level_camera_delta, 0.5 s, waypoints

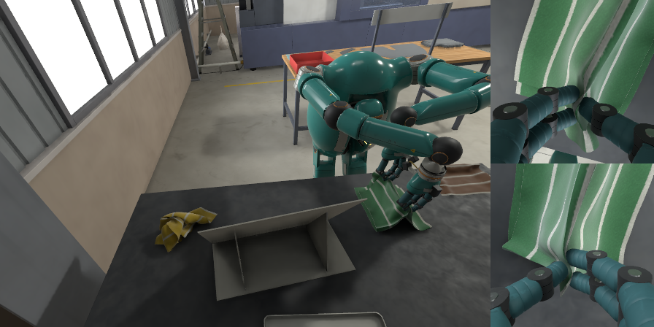R 476 623 528, 1 99 10, 96 -4 26, 0, tips 0 -12 143, 12 2 146, -12 4 145. L 478 624 676, 5 100 -6, -96 3 -27, 0, tips 0 13 144, 12 -2 145, -12 -2 145. Base. Camera 720, -5 61 79, 100 9 0

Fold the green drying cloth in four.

R500435508500499500500t500522488i500480489m500482490 L501436508500500500500t500474486i500521488m500518490
